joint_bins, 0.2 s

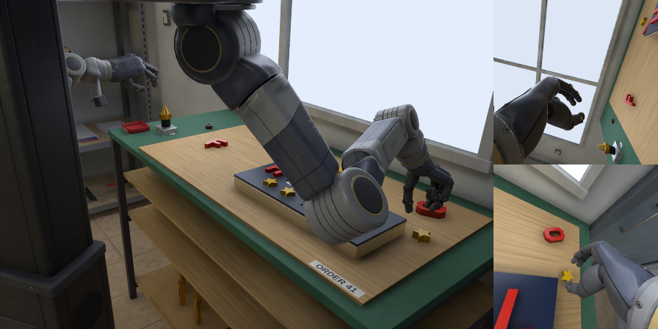R joints 96 46 -78 88 21 -69 43, 407 -569 90, 0 1 -100, 56 -83 -1, 40, tips 15 19 124, 24 74 125, 6 75 125, -10 40 66, -21 39 60. L joints 63 21 -53 108 62 -48 -77, 566 209 272, 82 0 -57, -36 78 -52, 22, tips 15 -28 124, 24 -65 126, 6 -65 125, -10 -40 66, -21 -39 60. Torso joints 700. Base. Camera -502 -443 533, 88 28 -39, 31 -95 1

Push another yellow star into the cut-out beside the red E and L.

127 122 128 113 120 139 131 107 128 128 128 128 128 128 128 128 128 128 128 128 128 128 128 128 128 128 128 128 128 128 58 128 128 128 128 128 128 128 128 128 128 128 128 128 128 128 128 128 128 128
